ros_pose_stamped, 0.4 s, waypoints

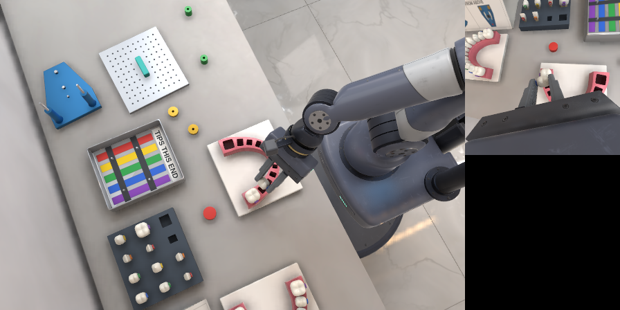R 364 -15 980, 57 21 -79, 34 -94 -1, 26. Base. Camera 512 128 1868, -11 -25 -96, -91 41 0
pose: {position: {x: 0.3642, y: -0.0154, z: 0.9797}, orientation: {x: -0.933, y: -0.161, z: -0.316, w: 0.058}}
gripper: {position: 0.0258}
base: {forward: 0.0000, left: 0.0000, turn_left: 0.000}

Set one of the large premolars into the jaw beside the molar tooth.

pose: {position: {x: 0.3607, y: -0.0160, z: 0.9747}, orientation: {x: -0.936, y: -0.153, z: -0.313, w: 0.056}}
gripper: {position: 0.0000}
base: {forward: -0.0001, left: -0.0001, turn_left: 0.000}
